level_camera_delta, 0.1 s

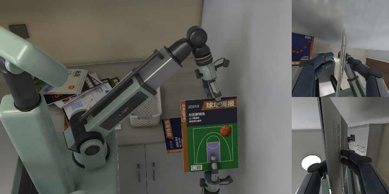R 220 1080 717, -4 -92 39, -8 39 92, 0, tips 0 -8 145, 12 7 146, -12 7 146. L 229 907 842, 32 87 -37, 14 -43 -89, 35, tips 0 26 145, 12 -25 146, -12 -26 146. Camera 1341, -2 73 69, 100 2 0

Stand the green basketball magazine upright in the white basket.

R500499500500500500501t500526482i500486494m500485494 L501524480505502504492t500495500i500505500m500504500
